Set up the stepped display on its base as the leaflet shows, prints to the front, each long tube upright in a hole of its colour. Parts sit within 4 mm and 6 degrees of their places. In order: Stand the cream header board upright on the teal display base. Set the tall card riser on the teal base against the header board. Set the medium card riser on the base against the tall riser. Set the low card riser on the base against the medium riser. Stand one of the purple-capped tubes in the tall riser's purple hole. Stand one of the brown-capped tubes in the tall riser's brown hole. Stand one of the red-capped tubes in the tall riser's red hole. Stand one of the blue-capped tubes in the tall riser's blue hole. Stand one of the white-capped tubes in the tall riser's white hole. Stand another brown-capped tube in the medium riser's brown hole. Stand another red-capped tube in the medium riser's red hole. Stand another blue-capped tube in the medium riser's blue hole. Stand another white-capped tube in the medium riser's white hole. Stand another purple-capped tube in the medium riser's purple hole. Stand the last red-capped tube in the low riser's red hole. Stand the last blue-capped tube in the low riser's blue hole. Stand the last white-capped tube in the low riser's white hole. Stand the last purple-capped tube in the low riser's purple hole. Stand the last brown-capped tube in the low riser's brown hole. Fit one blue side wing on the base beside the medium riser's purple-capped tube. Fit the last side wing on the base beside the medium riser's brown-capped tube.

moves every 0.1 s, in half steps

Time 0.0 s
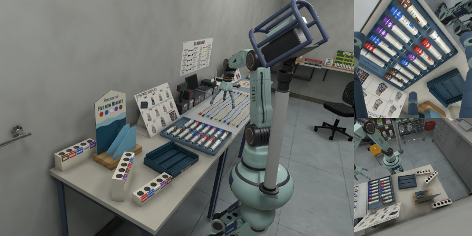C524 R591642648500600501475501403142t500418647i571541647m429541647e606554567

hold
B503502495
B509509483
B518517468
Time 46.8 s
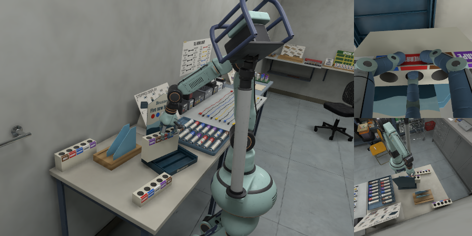C524 R501663555487599510403489478021t500478647i520509647m490506649e579551539

R538518556
R530516546
R520514536
R512512526
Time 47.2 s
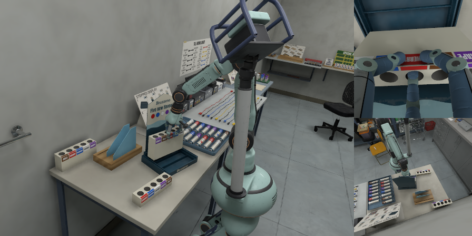C524 R508667566487599511403490478021t500478647i520509647m490506649e581551540

R504508517
R498506510
R497504505
R497502503
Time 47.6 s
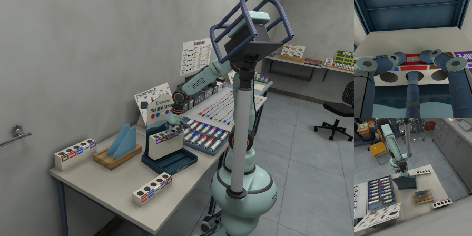C524 R508669569488599511403490478021t500478647i520509647m490506649e579551540

R497502503
hold
hold
hold
R498500501
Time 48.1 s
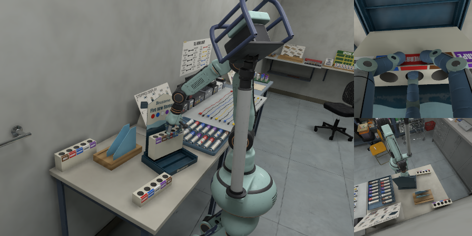C524 R508669569488599511403490478021t500478647i520509647m490506649e578551541

R495500503501500502500
R495502505503498503500
R494504507503498503500
R495508505
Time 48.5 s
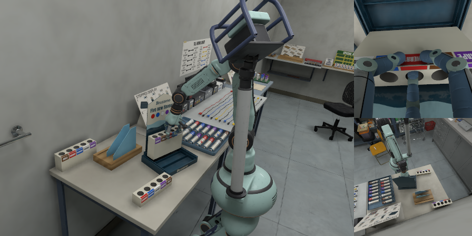C524 R506669570486598513403489477021t500478647i520509647m490506649e578552541

R497510503
R498510501
R500508500
hold
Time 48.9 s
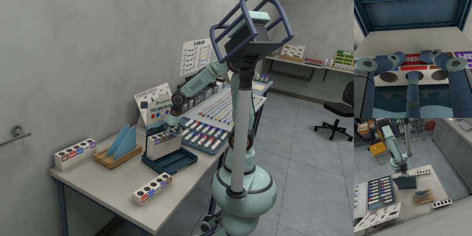C524 R506672570486598513403489477021t500478647i520509647m490506649e576552542

R500502500
hold
hold
hold
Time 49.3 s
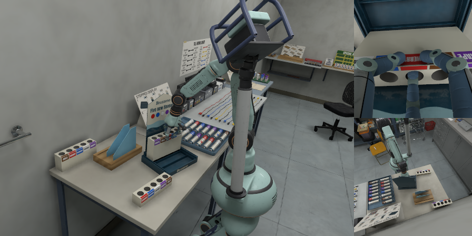C524 R506672570486598513403489477021t500478647i520509647m490506649e576552542

R500504500502498500500
R500510500
R500516498
R500520498
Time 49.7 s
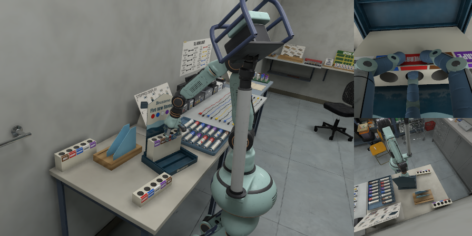C524 R506675570485598514403489476021t500478647i520509647m490506649e574553542

R502520500
R502516500
R500512500
hold
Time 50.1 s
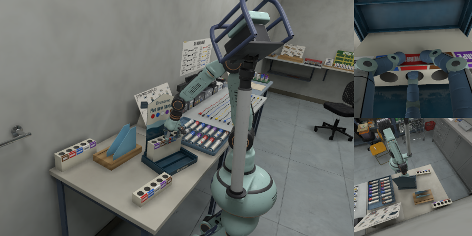C524 R506678570485598513403489476021t500478647i520509647m490506649e572553543

R500502500
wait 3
Ri498501500m505497498
Rt500501500i499500500m501500500
Rt500498500i502501500m498501500
Rt500496500i503502500m498501499
Rm498501499
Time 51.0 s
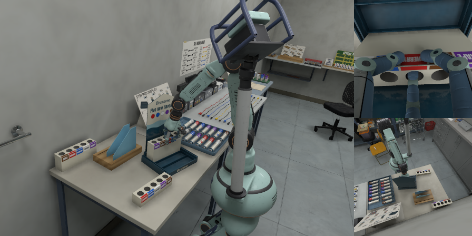C524 R506678570485598514403489476026t500476647i522510647m488507649e571553543

hold
Rt500501500
R500492500t500504500
R500482500i497500500m493504499
R502466500500502502500t500503500i496499500
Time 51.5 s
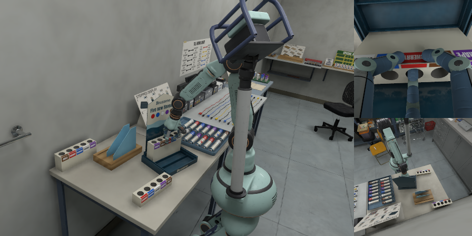C524 R506676570485598514403489476027t500477647i523511647m486508649e573553543

R505454503
R521452515501506506500
R539458528500512510500
R557466545499518514500i499501499m501500499
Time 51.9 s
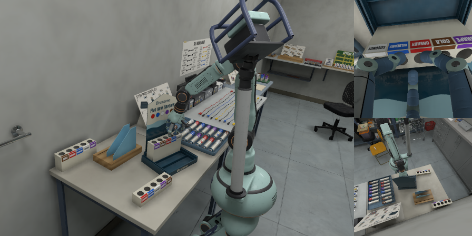C524 R510666574481597514403484481028t500479647i520510647m480511648e584550539

R568476558498520516500m501499499
R568482566499516512500
R563486573500510508500
R555492579501500502500
